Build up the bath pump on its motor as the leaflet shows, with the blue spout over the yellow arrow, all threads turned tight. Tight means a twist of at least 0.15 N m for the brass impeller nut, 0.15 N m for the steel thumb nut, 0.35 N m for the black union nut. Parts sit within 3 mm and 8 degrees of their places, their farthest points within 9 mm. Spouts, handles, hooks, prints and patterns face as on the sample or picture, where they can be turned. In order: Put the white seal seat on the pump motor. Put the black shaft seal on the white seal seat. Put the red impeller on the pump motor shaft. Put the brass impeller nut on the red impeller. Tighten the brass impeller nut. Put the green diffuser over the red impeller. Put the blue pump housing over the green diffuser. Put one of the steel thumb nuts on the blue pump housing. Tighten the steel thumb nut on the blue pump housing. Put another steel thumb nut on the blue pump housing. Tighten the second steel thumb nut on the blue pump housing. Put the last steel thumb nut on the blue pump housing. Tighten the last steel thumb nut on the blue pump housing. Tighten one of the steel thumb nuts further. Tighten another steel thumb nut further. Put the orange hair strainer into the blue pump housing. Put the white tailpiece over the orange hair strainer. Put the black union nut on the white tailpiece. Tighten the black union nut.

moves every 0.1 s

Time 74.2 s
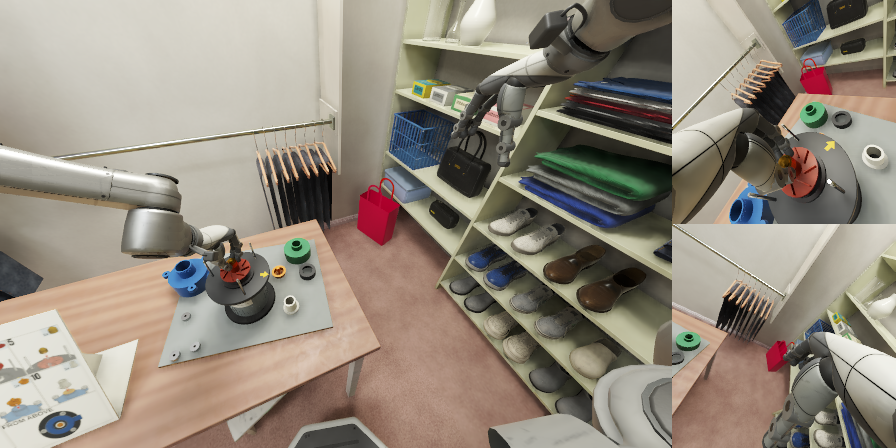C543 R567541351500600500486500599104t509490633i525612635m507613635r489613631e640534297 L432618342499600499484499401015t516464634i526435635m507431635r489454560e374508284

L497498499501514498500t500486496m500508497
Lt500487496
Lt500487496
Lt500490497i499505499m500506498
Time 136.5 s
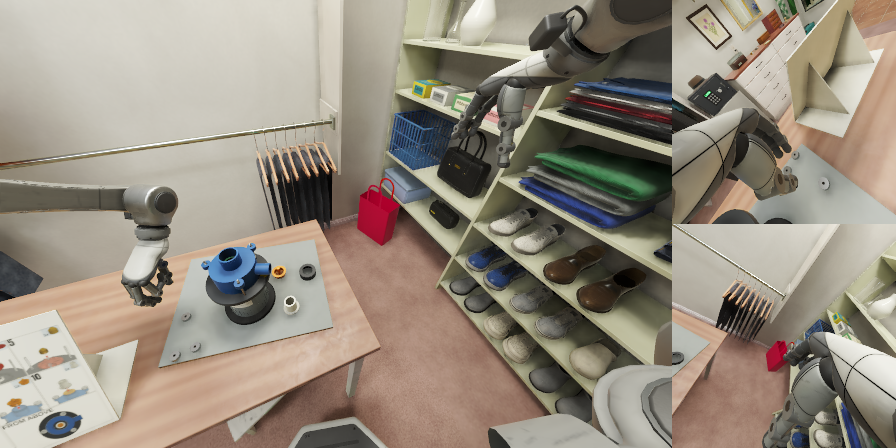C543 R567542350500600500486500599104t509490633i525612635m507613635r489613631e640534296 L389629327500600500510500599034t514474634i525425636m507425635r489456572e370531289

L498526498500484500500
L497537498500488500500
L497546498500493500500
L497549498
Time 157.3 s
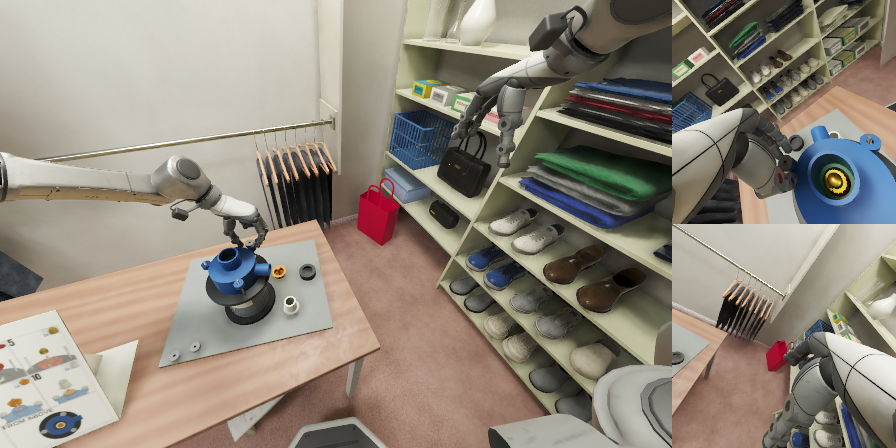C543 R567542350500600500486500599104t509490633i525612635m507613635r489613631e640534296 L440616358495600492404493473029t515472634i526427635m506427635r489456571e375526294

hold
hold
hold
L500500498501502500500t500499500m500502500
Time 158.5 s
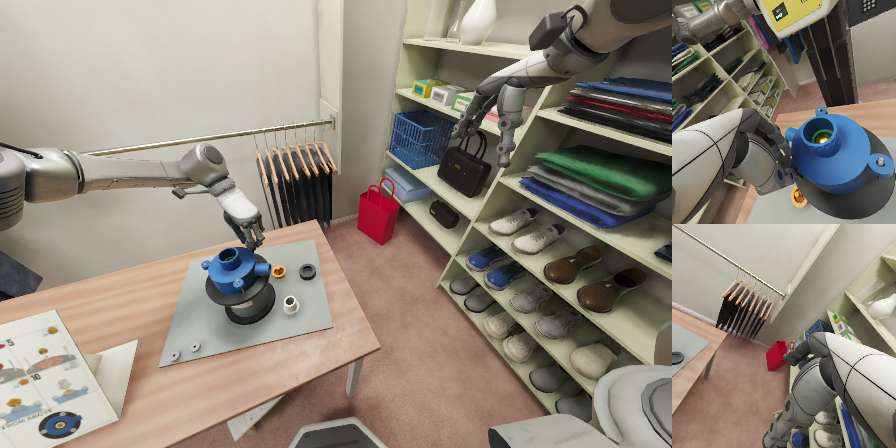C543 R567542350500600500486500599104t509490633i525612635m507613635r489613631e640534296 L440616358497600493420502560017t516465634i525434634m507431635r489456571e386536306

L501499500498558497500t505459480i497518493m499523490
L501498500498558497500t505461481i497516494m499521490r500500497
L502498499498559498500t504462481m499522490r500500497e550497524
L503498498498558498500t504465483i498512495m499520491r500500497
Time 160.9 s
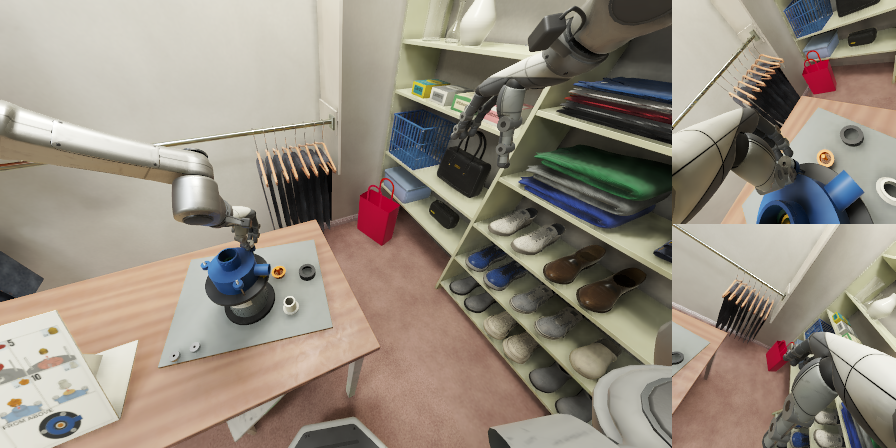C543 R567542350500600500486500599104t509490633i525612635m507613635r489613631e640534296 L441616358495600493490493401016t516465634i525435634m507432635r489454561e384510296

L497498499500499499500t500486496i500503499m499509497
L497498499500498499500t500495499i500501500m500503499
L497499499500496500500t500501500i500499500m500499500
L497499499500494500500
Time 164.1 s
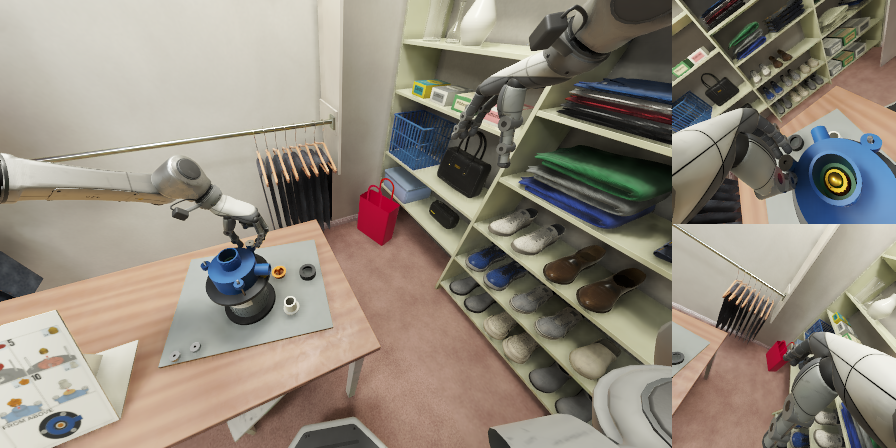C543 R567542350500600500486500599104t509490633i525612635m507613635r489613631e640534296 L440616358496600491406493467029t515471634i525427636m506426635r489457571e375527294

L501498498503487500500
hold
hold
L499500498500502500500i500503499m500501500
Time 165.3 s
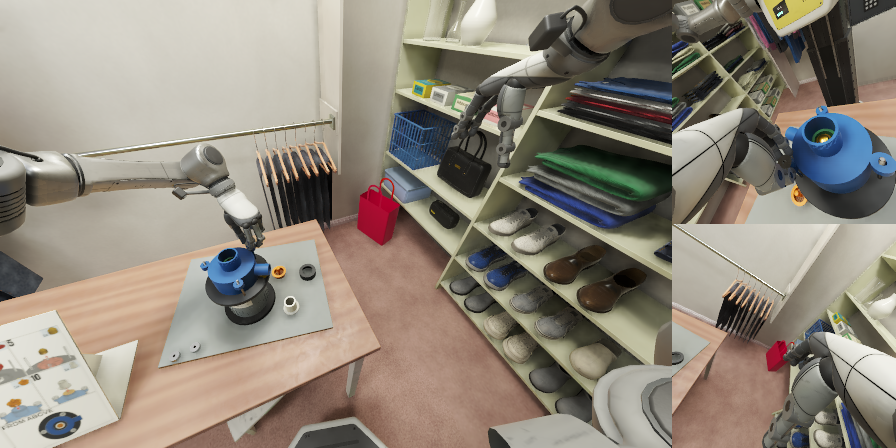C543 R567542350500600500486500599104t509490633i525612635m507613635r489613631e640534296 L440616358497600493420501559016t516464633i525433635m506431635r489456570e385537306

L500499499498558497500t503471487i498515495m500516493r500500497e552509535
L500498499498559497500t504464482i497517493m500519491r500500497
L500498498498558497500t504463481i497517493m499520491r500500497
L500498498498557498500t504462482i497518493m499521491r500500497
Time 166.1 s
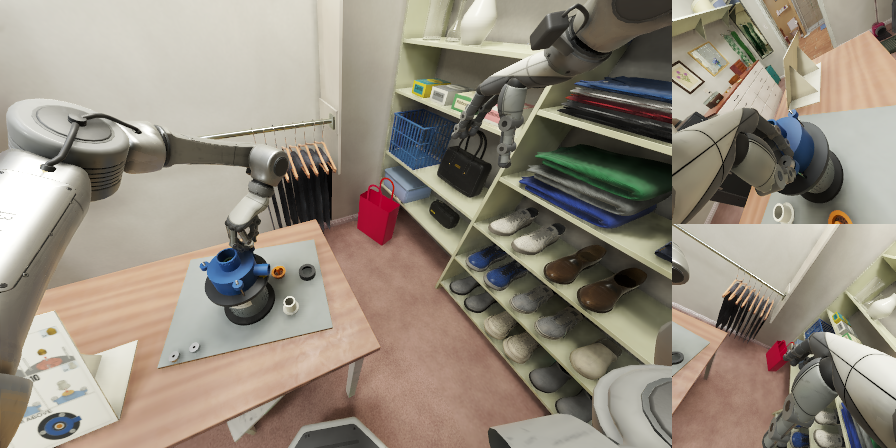C543 R567542350500600500486500599104t509490633i525612635m507613635r489613631e640534295 L440616358497600493566507575014t516464633i526435635m506433635r489456563e413532320

L499498497498559497500t501484495i499506498m500508496e509474498
L499498497498558497500t500488497i499504499m500506498r500499498
L499498497498558497500t500491498i499502499m500505498
L499498497498558497500t500491498m500504498r500498499
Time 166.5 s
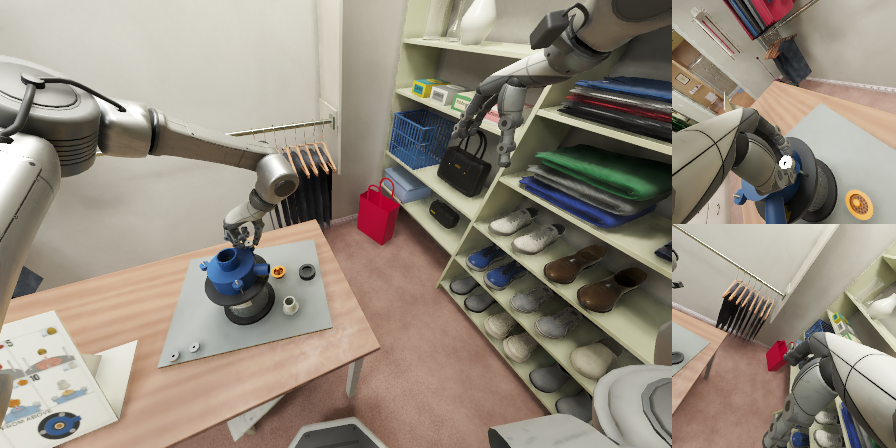C543 R567542350500600500486500599104t509490633i525612635m507613635r489613631e640534296 L440616358496600493600504503016t516466634i526435635m506432635r489455560e413521317

L499499497498558496500t500491497i499502499
L498499496498558496500t500488496m500505497e473478481
L498498496498558496500t501485495i499505499m500507497e468480478
L498498496498558495500t502479493i499508498m500510496e462486474
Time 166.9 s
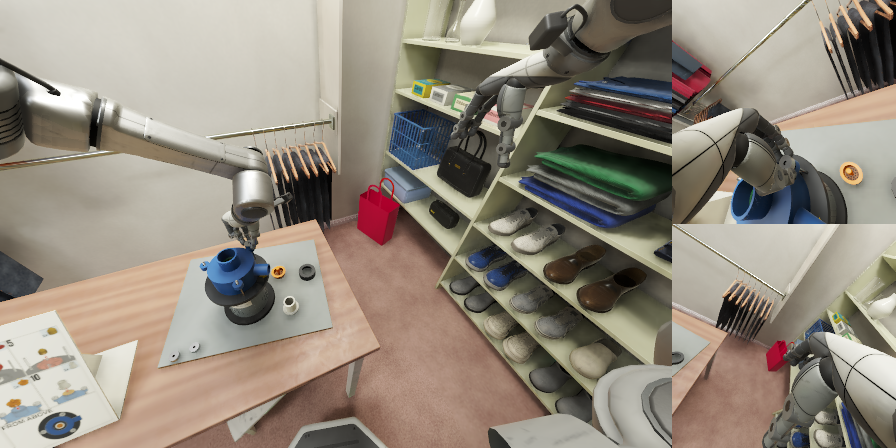C543 R567542350500600500486500599104t509490633i525612635m507613635r489613631e640534296 L440616358495600492570498428016t516465633i526434635m506432635r489453560e403513310

L498498497498558495500t502474490i498511496m500512494e458492471
L497499497498558495500t502475490
L497498497499555495500t502476491m499513495
L497498497500536496500t502477492i498510497m499512496
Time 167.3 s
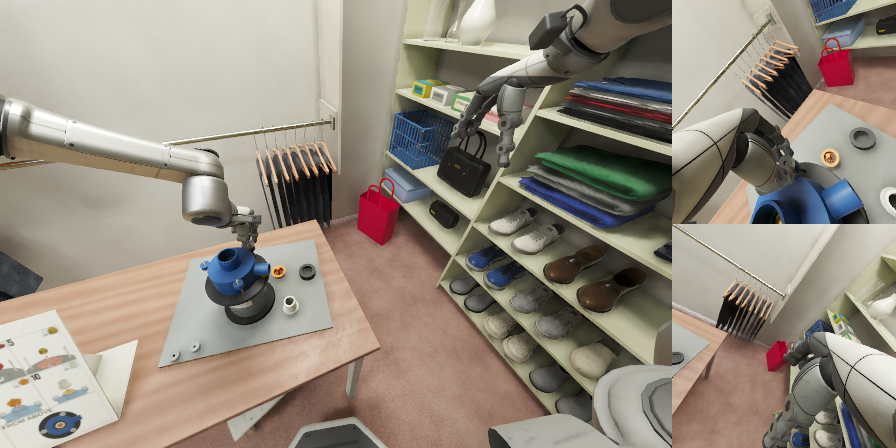C543 R567542350500600500486500599104t509490633i525612635m507613635r489613631e640534296 L441616358495600493499493400015t516465634i526435635m506433635r489453560e386511298

Lt502477492
L498498499t501480493i498509497m500511496
Lt501483494i498508497m500509496
Lt500489497i499505499m500506498
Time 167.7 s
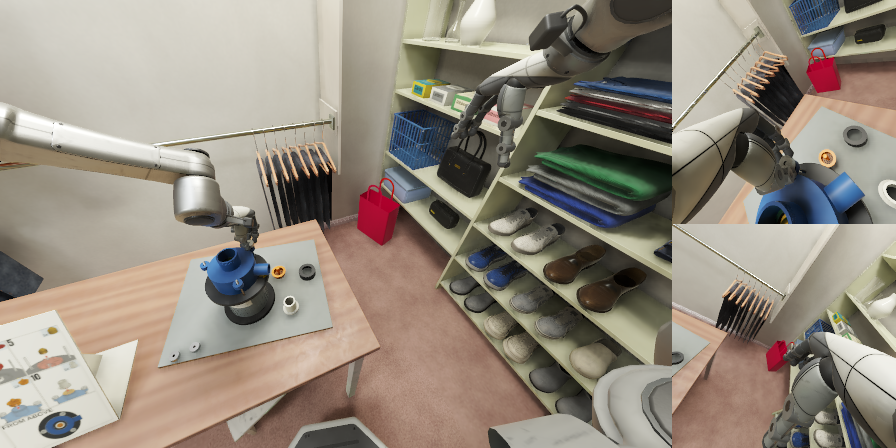C543 R567542350500600500486500599104t509490633i525612635m507613635r489613631e640534296 L440616358495600493494493400015t516465634i526435635m506433635r489453560e383511296

L498498498500500499500t500496499i500501500m500502499
Lt500499500i500499500m500499500
Lt500500499
L498499498i500499500m500499500
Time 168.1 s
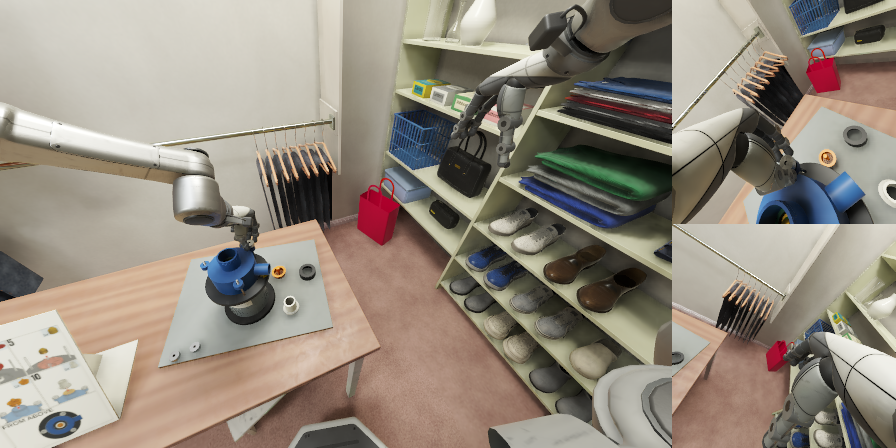C543 R567542350500600500486500599104t509490633i525612635m507613635r489613631e640534296 L440616358495600493494493400018t516467634i526433635m506431636r489453560e384511296

Lt500500499i500499500m500499500
Lt500502500i500497500m500497500
Lt499505501i499495500m500496500r500501503
Lt499505501i499494500r500501505
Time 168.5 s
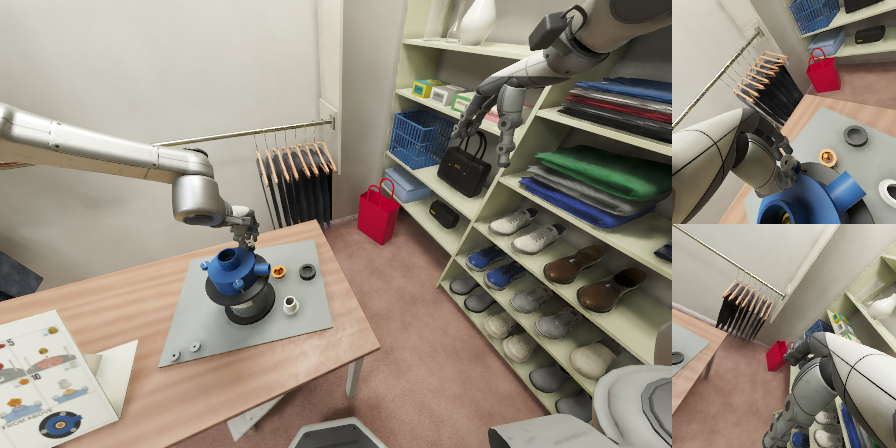C543 R567542350500600500486500599104t509490633i525612635m507613635r489613631e640534296 L440616358496600493494493400023t515468634i526430635m506429636r489453561e383511296

Li499496500m501498500r500501506
L500497498t500501500i500499500r500501506
L500487498r500501505e502491497
L499475497500499500500r500502504
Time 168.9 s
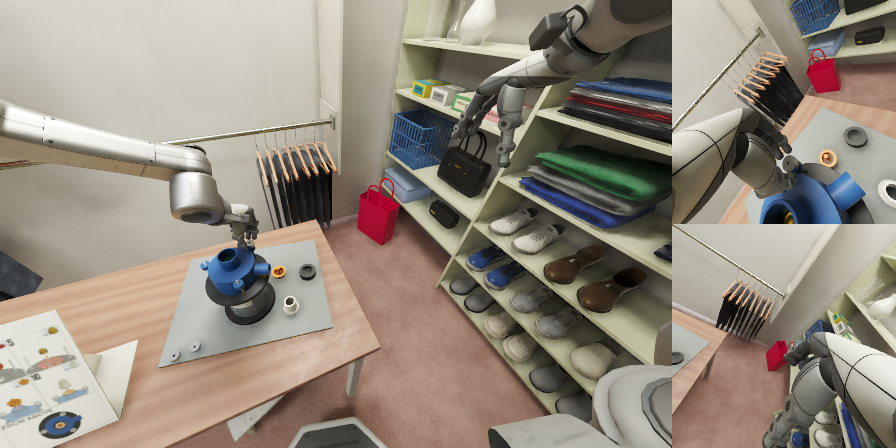C543 R567542350500600500486500599104t509490633i525612635m507613635r489613631e640534296 L440613357496600493494493400029t515471634i525427635m507427636r489455569e384509295

L493470491500494500500r500501503
L487472484500489499500r500501502
L485483481500484499500
L486493483500482500500
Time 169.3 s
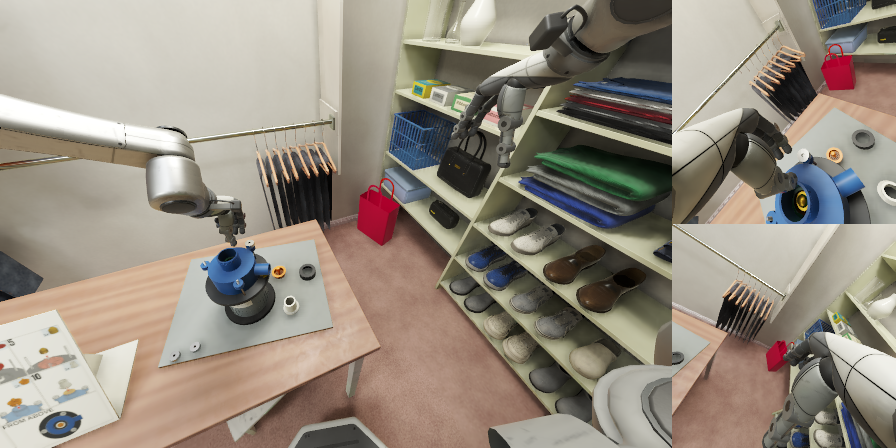C543 R567542350500600500486500599104t509490633i525612635m507613635r489613631e640534296 L436604352498600493511493401028t515471634i525427635m507427636r489457571e381503288

L488499486500480500500
L490500487500480500500e505496502
L490500486500480501500
L489500486500480501500
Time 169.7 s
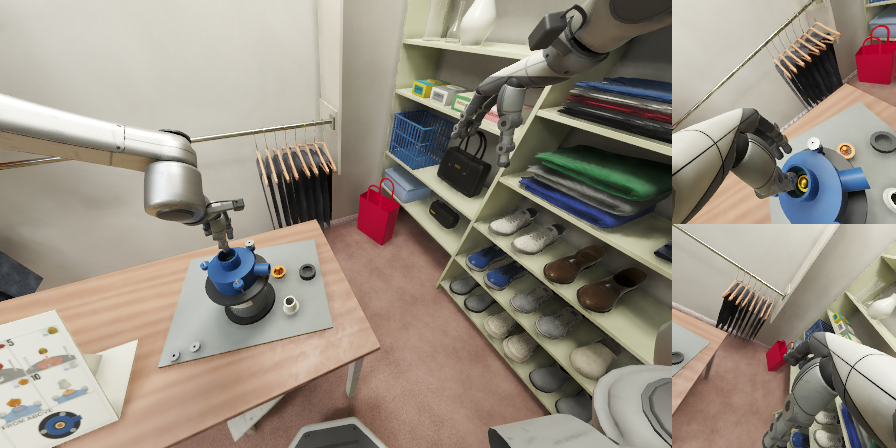C543 R567542350500600500486500599104t509490633i525612635m507613635r489613631e640534296 L432604346500600493539494408028t515471634i525427635m507427636r489457571e381501287

L489499486501480500500
L489499487501480500500
L489500487500480501500
L490500486500480501500
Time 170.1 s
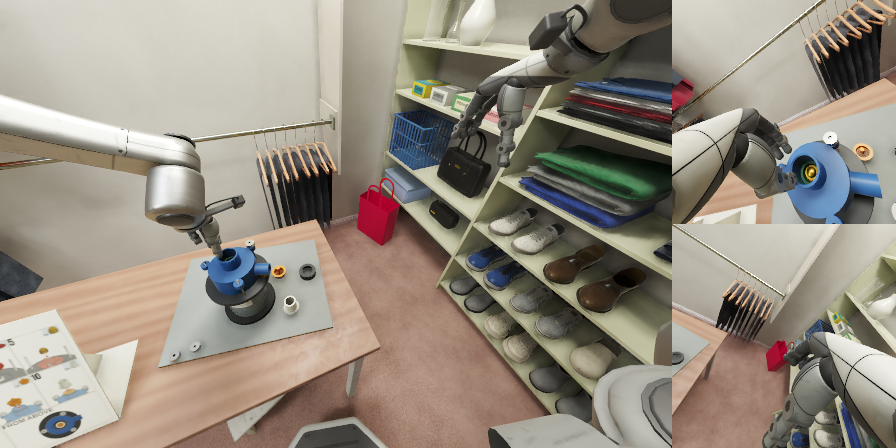C543 R567542350500600500486500599104t509490633i525612635m507613635r489613631e640534296 L427604342502600494563495423028t515471634i525427635m507427636r489457571e382501288

L490500486500481500500e505498504
L490499487500481500500
L489499486500480501500
L489500486500480501500
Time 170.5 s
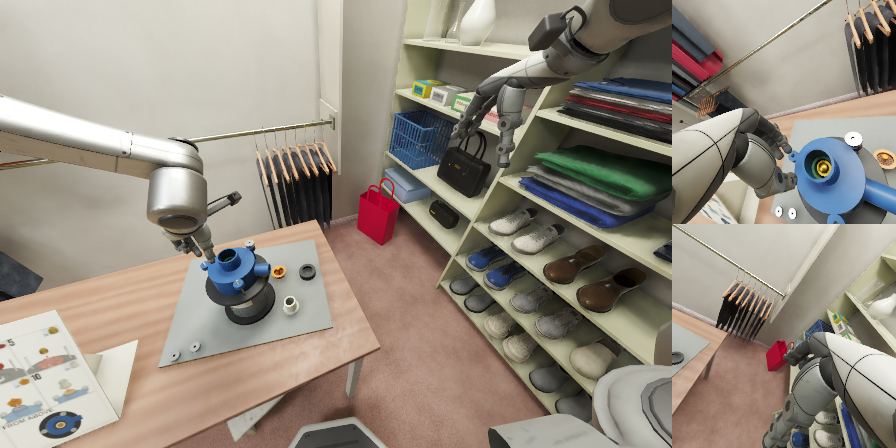C543 R567542350500600500486500599104t509490633i525612635m507613635r489613631e640534296 L423604336503600496582495444028t515471634i525427635m507427636r489457571e383500289

L489500487500480500500
L489500487500480500500
L489500486500481501500
L490500486500481501500
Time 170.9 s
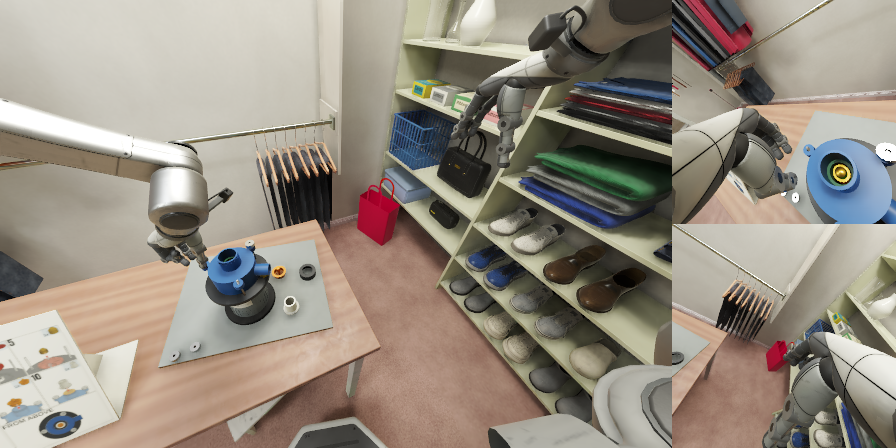C543 R567542350500600500486500599104t509490633i525612635m507613635r489613631e640534296 L419604331504600497595496469028t515471634i525427635m507427636r489457571e382501289

L490500486500480500500
L490499486500480500500e501502501
L489499486500480501500
L490499487500481501500
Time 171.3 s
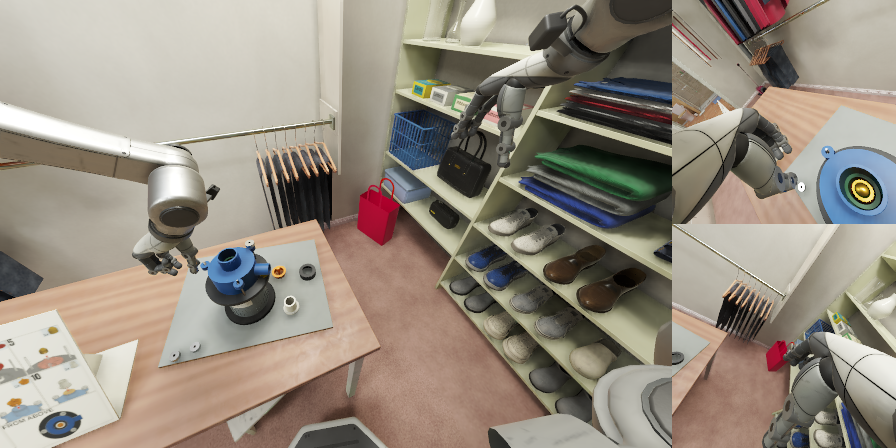C543 R567542350500600500486500599104t509490633i525612635m507613635r489613631e640534296 L415604326503600499600497497028t515471634i525427635m507427636r489457571e382502288

L489500487500481500500
L489500487500480500500
L489501486499480500500
L490501486499480500500
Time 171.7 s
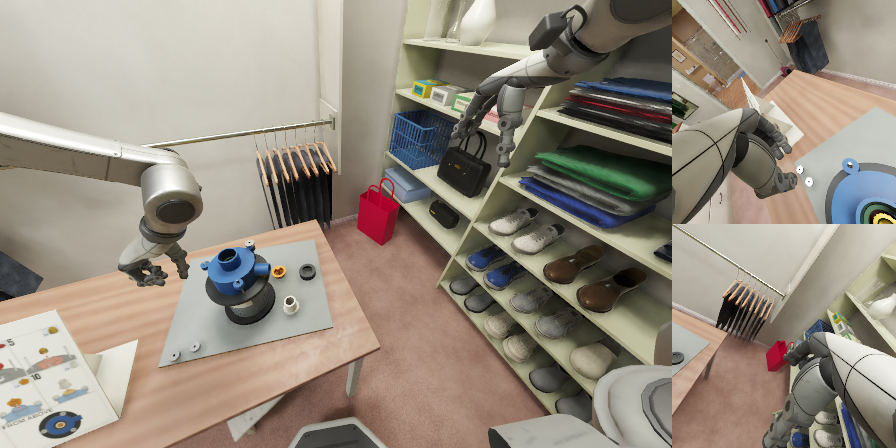C543 R567542350500600500486500599104t509490633i525612635m507613635r489613631e640534296 L411604321504600500597496525028t515471634i525427635m507427636r489457571e379504287

L490502487500481501500
L490503487500481501500e496504498
L490504487500480500500e495504497
L490505487500480500500
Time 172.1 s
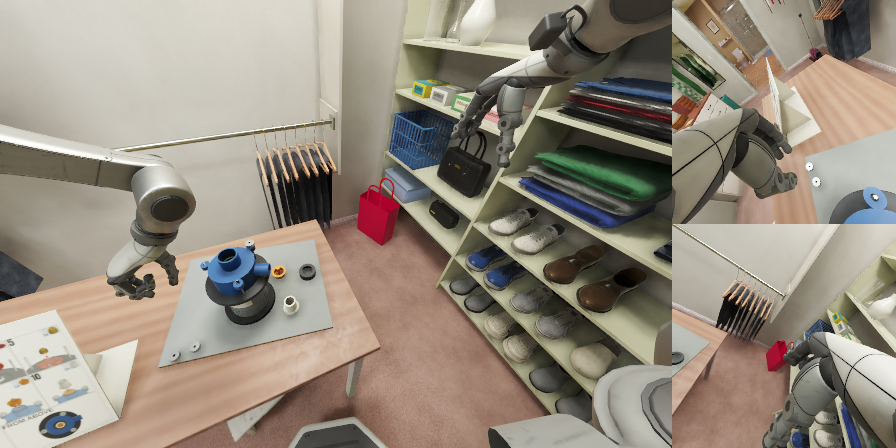C543 R567542350500600500486500599104t509490633i525612635m507613635r489613631e640534296 L407605316503600501586497552028t515471634i525427635m507427636r489457571e376505285

L490506488500480500500
L490508488500480501500
L491509489499481501500
L492510490499481500500
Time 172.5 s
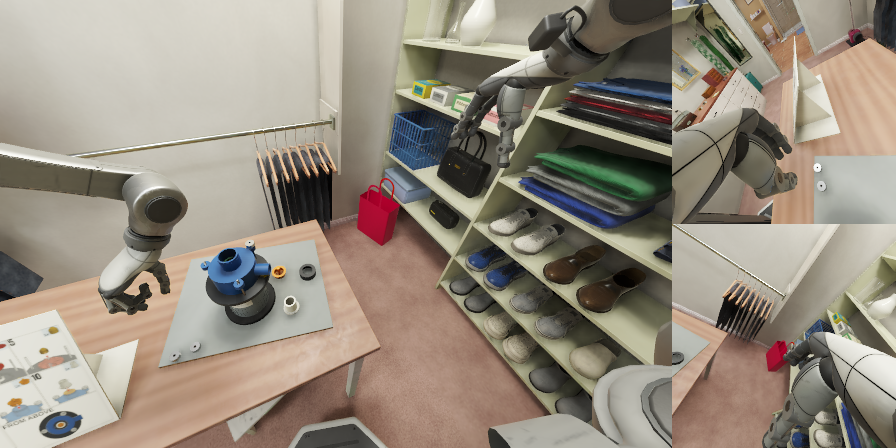C543 R567542351500600500486500599104t509490633i525612635m507613635r489613631e640534296 L403609312501600501568498573028t515471634i525427635m507427636r489457571e373509283

L493511491500480500500e488517495
L494512491500480500500e488519495
L494513492500481500500e490517496
L494513493500481500500e493514498
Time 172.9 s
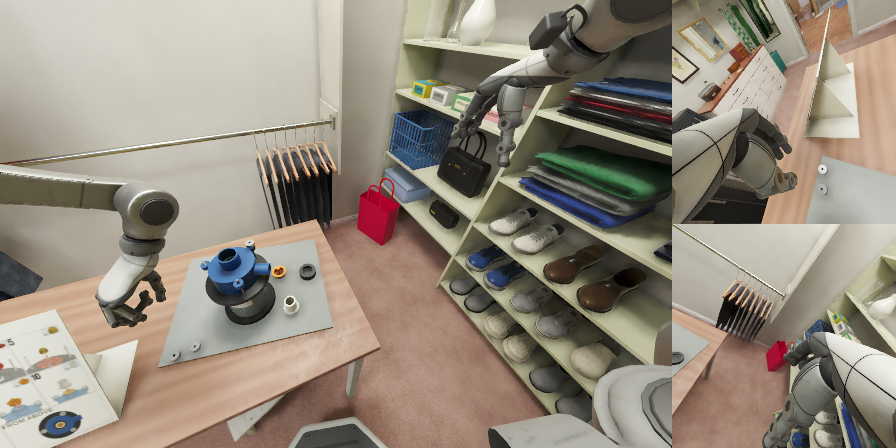C543 R567541351500600500486500599104t509490633i525612635m507613635r489613631e640534296 L401614309501600501545499589028t515471634i525427635m507427636r489457571e369515281

L495513494500480500500e494512498
L496514495500480500500
L497515495500480500500
L497516495500481500500
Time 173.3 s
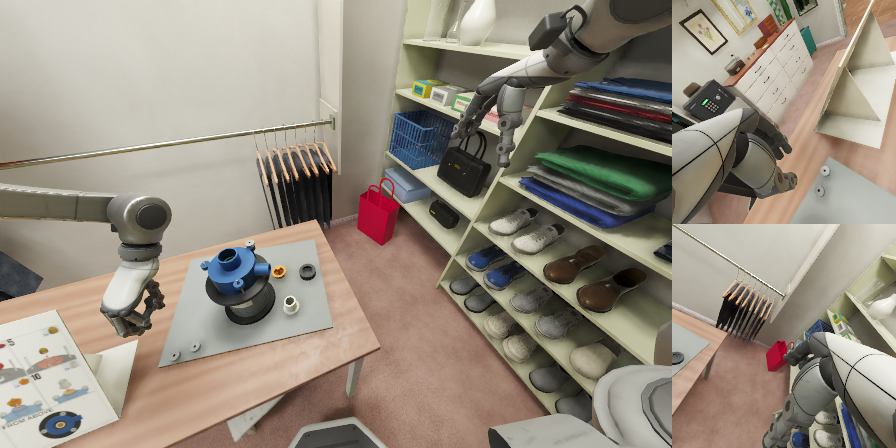C543 R567542351500600500486500599104t509490633i525612635m507613635r489613631e640534296 L399620307500600501521499598028t515471634i525427635m507427636r489457571e366520279

L496521495500481500500
L495528494500482500500
L493539492500488500500
L492548491500495500500e495534505
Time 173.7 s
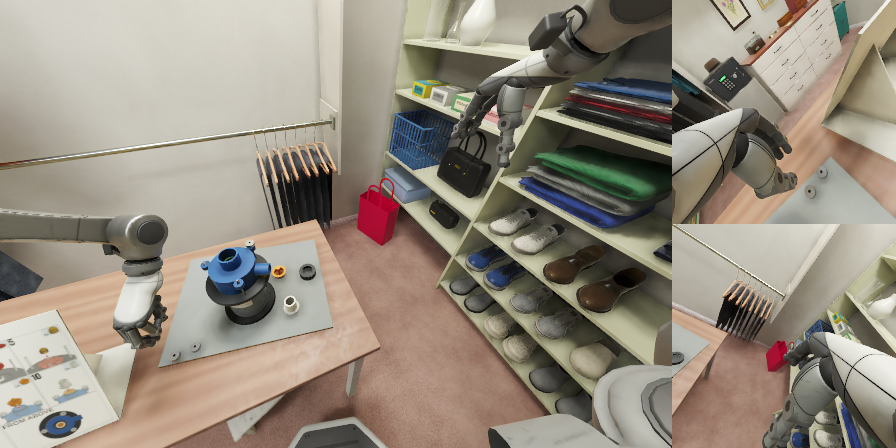C543 R567542351500600500486500599104t509490633i525612635m507613635r489613631e640534296 L397634305500600500496500600028t515471634i525427635m507427636r489457571e363527279

L491553490e497536507
L492550490
L493541491
L495530493
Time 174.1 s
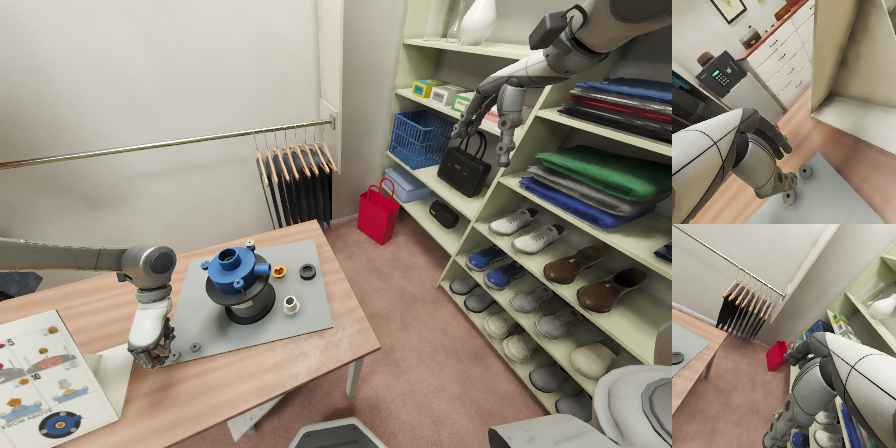C543 R567541350500600500486500599104t509490633i525612635m507613635r489613631e640534296 L394654301500600500496500600028t515471634i525427635m507427636r489457571e363541282

L497515496
L500504498
hold
hold
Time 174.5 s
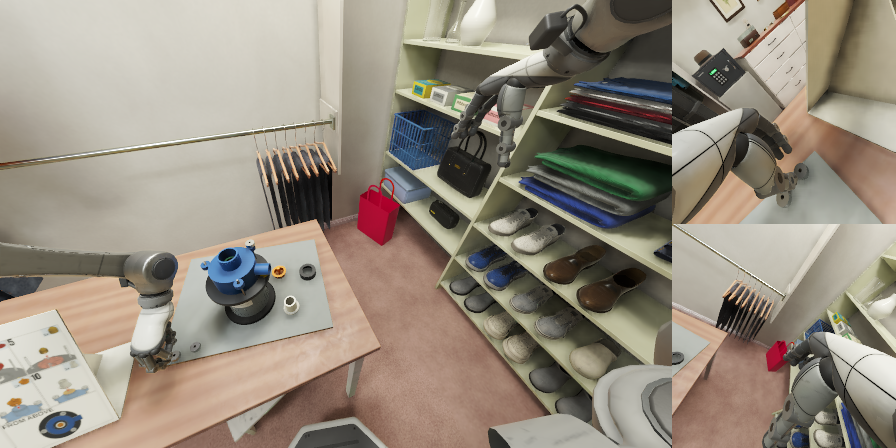C543 R567542350500600500486500599104t509490633i525612635m507613635r489613631e640534296 L393656301500600500496500600028t515471634i525427635m507427636r489457571e363543282

hold
hold
L497509499t500503500i500497500m500497500
L496519500
L497525500i500498500m500498500
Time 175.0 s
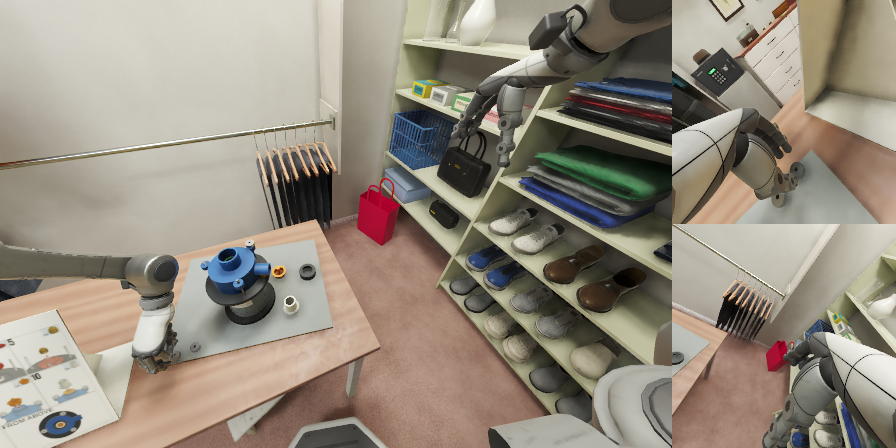C543 R567541351500600500486500599104t509490633i525612635m507613635r489613631e640534296 L393660301500600500496500600032t515473634i525425635m507425636r489457571e363546283

L498522499
L499514498
L500504499
hold
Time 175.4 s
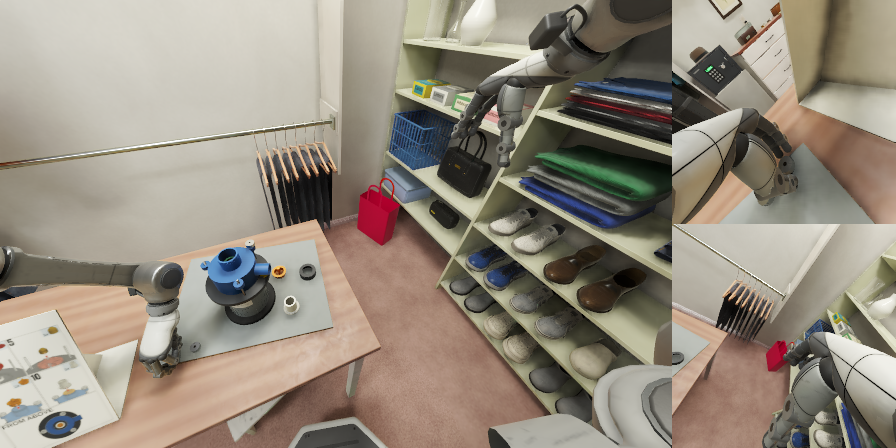C543 R567542350500600500486500599104t509490633i525612635m507613635r489613631e640534296 L392667301500600500496500600034t514474634i526424635m507424636r489457571e364551284

hold
hold
hold
Lt501496500i500503500m500504500
Lt501493500i500506500m500508500
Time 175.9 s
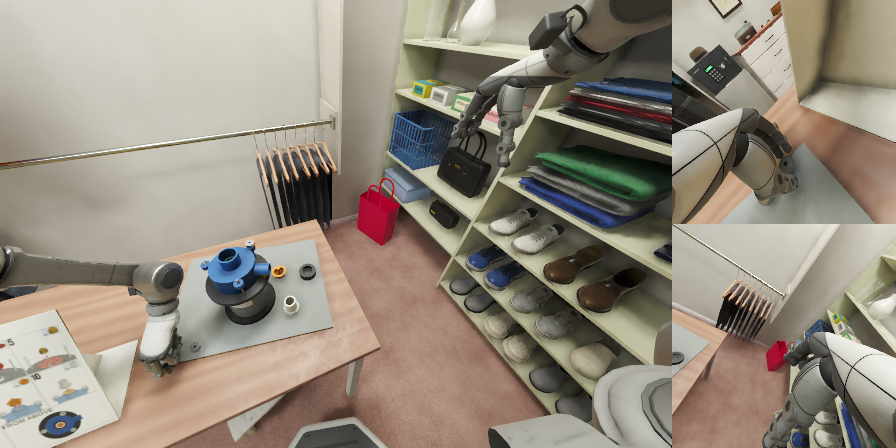C543 R567542351500600500486500599104t509490633i525612635m507613635r489613631e640534296 L392666301500600500496500600031t515473634i526426635m507426636r489457571e364551285

Lt502490500i500509500m500510500
Lt501496500m500506499
Lt500499500i500505500
Li500499500
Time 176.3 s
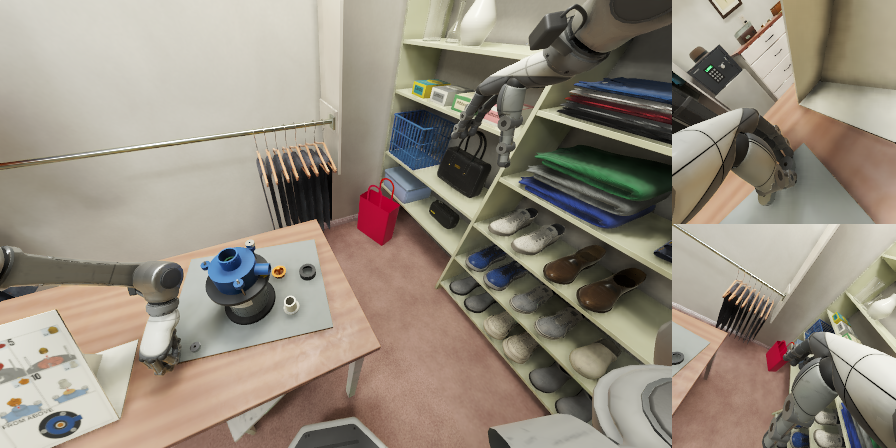C543 R567542350500600500486500599104t509490633i525612635m507613635r489613631e640534296 L392666301500600500496500600019t515468634i526434635m507432635r489457571e364550285

Lt501491498i500502499m500505499r500500499
Lt502484495i499505498m499508497r500500497
Lt502480494i499508498m499510497
Lt501483495m499511496r500500497
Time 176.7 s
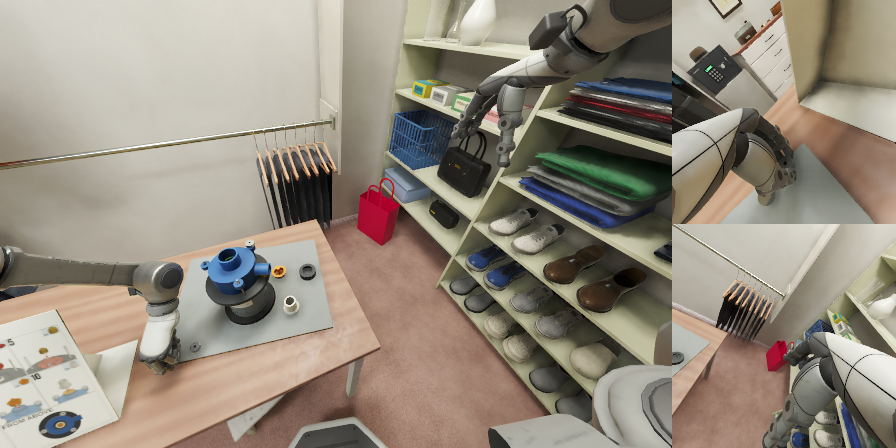C543 R567542350500600500486500599104t509490633i525612635m507613635r489613631e640534296 L392666301500600500496500600016t516465634i525434635m506432636r489457569e364550285

Lt501486496i499506498m500510496r500500497
Lt500489497i499504499m500508497r500500497
Lt500489497r500500497
Lt500489497r500499497
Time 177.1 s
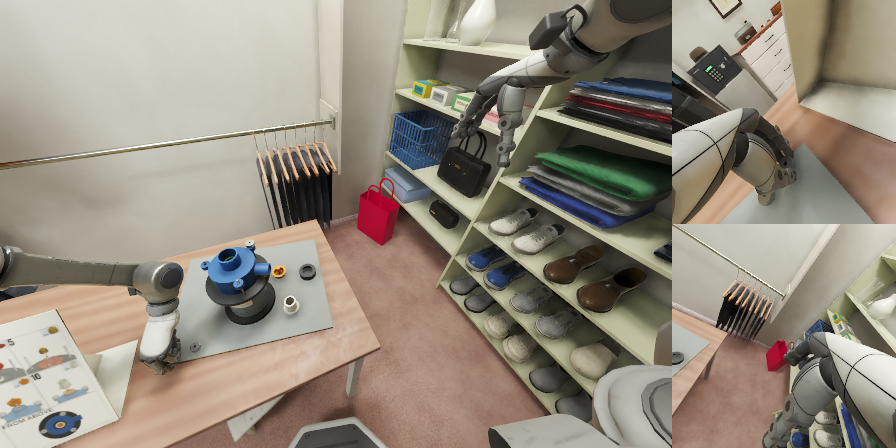C543 R567542350500600500486500599104t509490633i525612635m507613635r489613631e640534296 L392666301500600500496500600016t516466634i525434635m507433636r489457565e364551285

Lt500488497r500499497
L500493499t500488497r500499497
L500480499t500488497
L501465500t500488496r500499498e495476492
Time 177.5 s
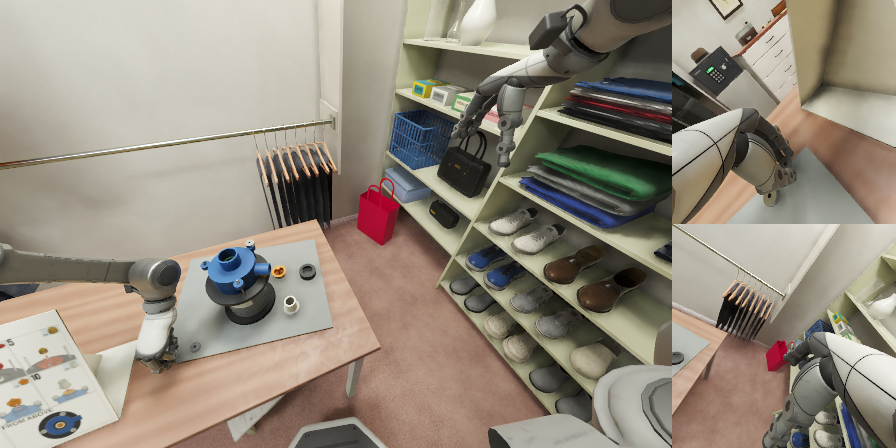C543 R567542350500600500486500599104t509490633i525612635m507613635r489613631e640534296 L392661301500600500496500600016t516466634i525434635m507433636r489455562e364548283

L502453501t500488496e496468491
L504446503t500486496i499505498m500509496r500498499
L507444505t501485495i499506498m500510496
L509444509499498500500t501483494i499507497m499511495
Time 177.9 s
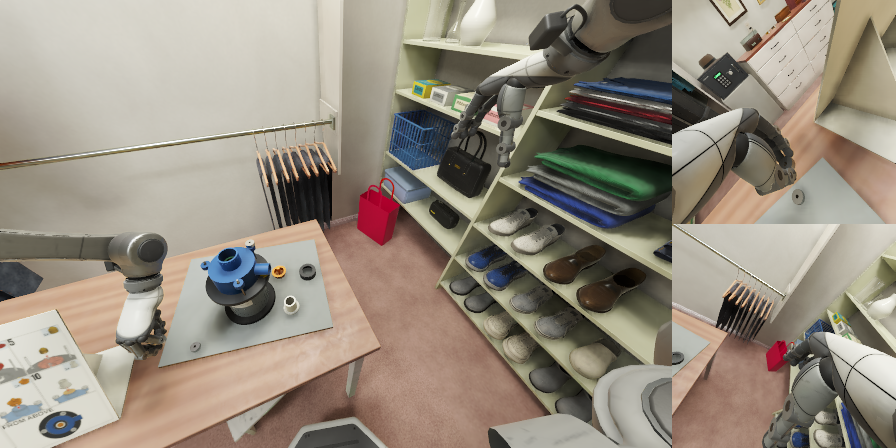C543 R567542351500600500486500599104t509490633i525612635m507613635r489613631e640534296 L394639303500600501496499600016t516466634i525435635m507433636r489453560e361534278

L510445510499496500500t501483495
L511445511500491500500t501483495e501475491
L511447510500485500500t500483495i499506498e500477489
L512450512499481500500t500483494m500510496e500482491
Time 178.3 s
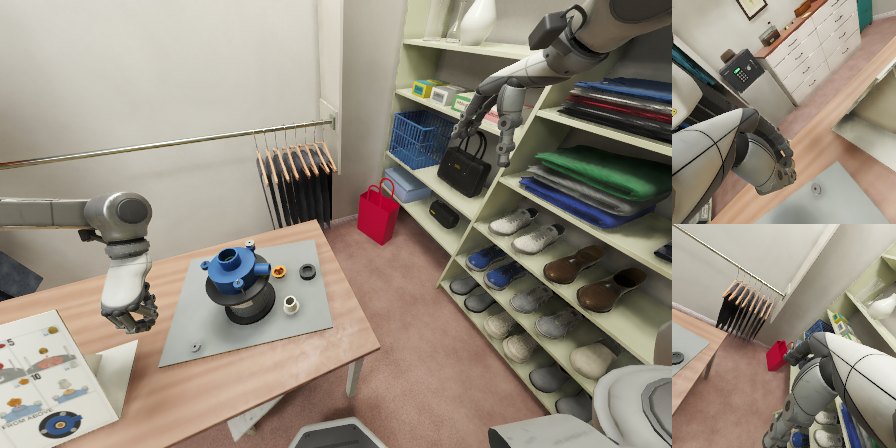C543 R567542351500600500486500599104t509490633i525612635m507613635r489613631e640534296 L399617307500600501480499598015t516466634i525435634m506433635r489453560e361524273

L513454517499480500500t500483494e502486496
L515462527500480499500t500483494e506491506
L518473537500480499500t500483495e511496518
L521485544500479500500t500483495e515501527
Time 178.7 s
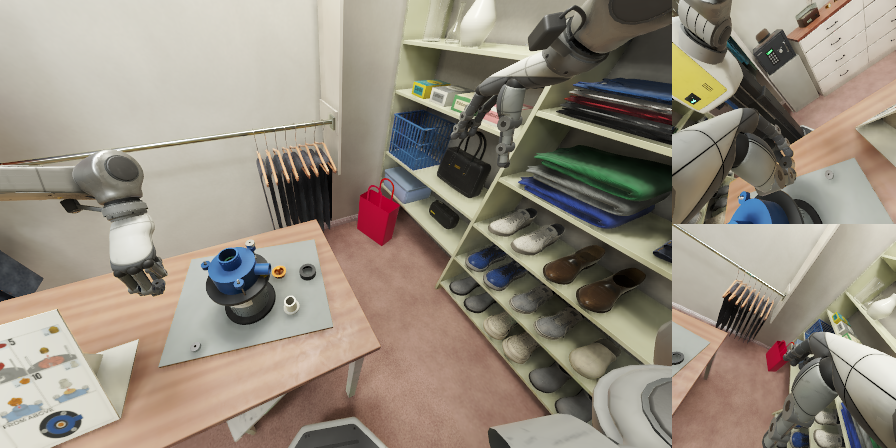C543 R567542351500600500486500599104t509490633i525612635m507613635r489613631e640534297 L405604320500600500454500589016t516466634i525435634m506433636r489453560e363519274

L522493547500480500500t500483495e517505531
L521500546501480500500t500483495e517509531
L519505544501480500500t500483495e516512529
L514513533501484500500t500483495e513514523
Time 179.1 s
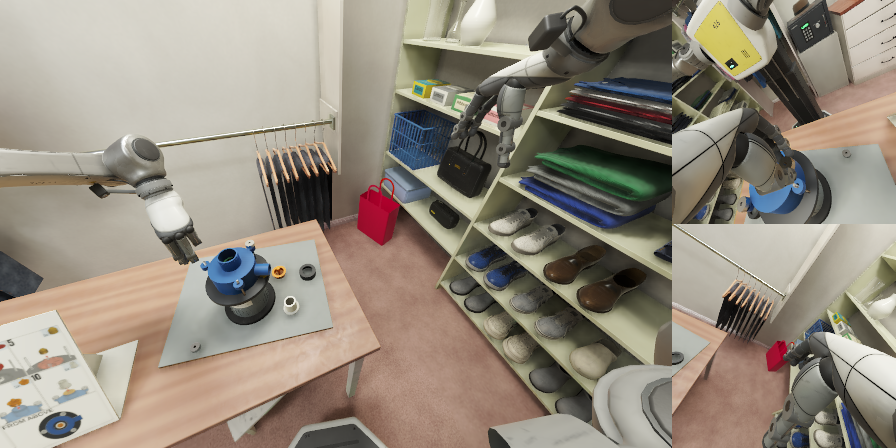C543 R567542350500600500486500599104t509490633i525612635m507613635r489613631e640534296 L413604338500600499431500572016t516466634i525435634m506433636r489453560e369522285

L507521517501490500500t500483494
L502521503501495500500t500483494
L500512499t499483494
Lt499483495
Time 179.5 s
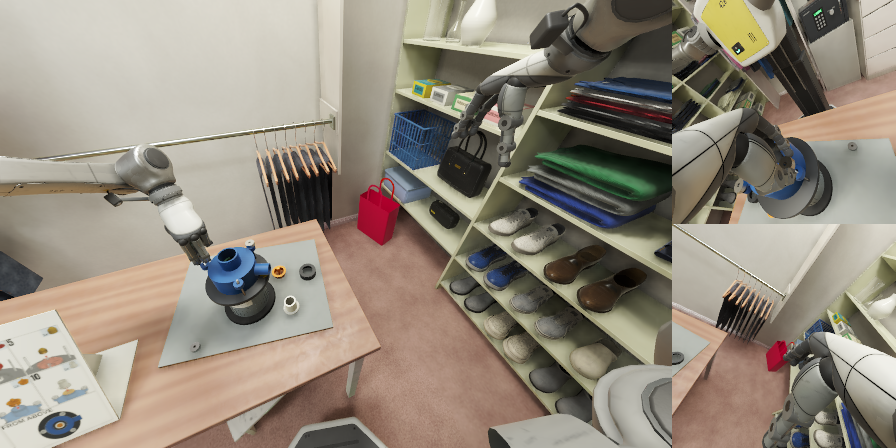C543 R567541350500600500486500599104t509490633i525612635m507613635r489613631e640534296 L414611341500600500426500568015t516466634i525435634m506433636r489453560e371526289

Lt499489497i499503499m500508497
Lt498489497
L500503500t498488497
L500510501t498488496
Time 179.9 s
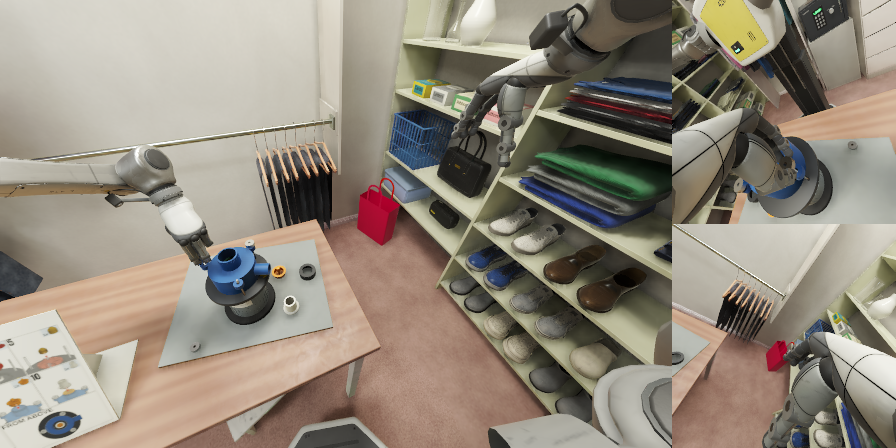C543 R567541350500600500486500599104t509490633i525612635m507613635r489613631e640534296 L414612341500600500426500568016t516466634i525435634m507433636r489453560e371526289

L499511501t498488496
L499506500t498488496
Lt498488497i500504499
L501499498t498489497
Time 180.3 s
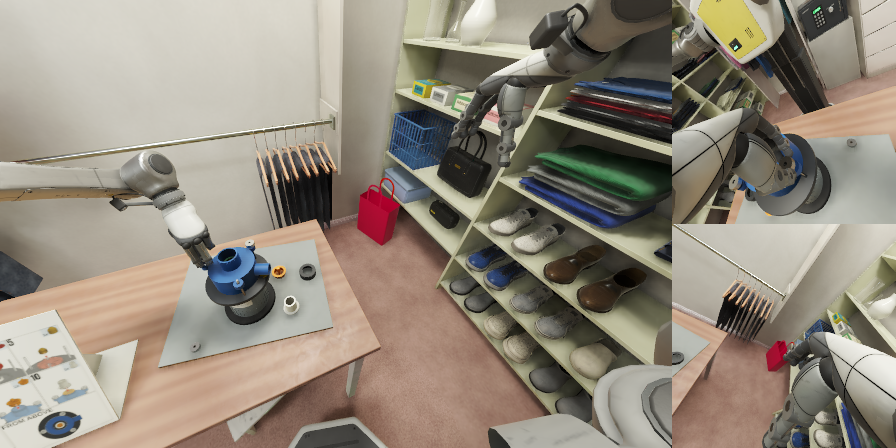C543 R567541350500600500486500599104t509490633i525612635m507613635r489613631e640534296 L414614342500600500426500568016t516466634i525435635m507433636r489453560e371528290

Lt498489497
Lt498488497
L500501499t498488497
L500503499t498488496
